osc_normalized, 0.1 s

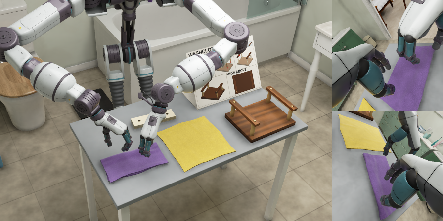R 638 -239 890, 3 -2 -100, 59 81 1, 50, tips 21 23 153, 33 93 155, 9 93 154. L 701 -114 897, -3 -2 -100, -83 56 1, 50, tips 21 -23 153, 34 -93 154, 9 -94 154. Base. Camera 1981 -495 2221, -72 26 -64, 32 95 2

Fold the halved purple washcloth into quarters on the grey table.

[0.000, 0.032, -0.009, 0.007, -0.013, 0.108, 0.16, 0.000, 0.000, 0.000, 0.000, 0.000, 0.000, 0.000, 0.000, 0.000, 0.027, -0.024, -0.006, -0.008, 0.003, -0.125, 0.16, 0.000, 0.000, 0.000, 0.000, 0.000, 0.000, 0.000, 0.000, 0.000, 0.000, 0.000, 0.000]
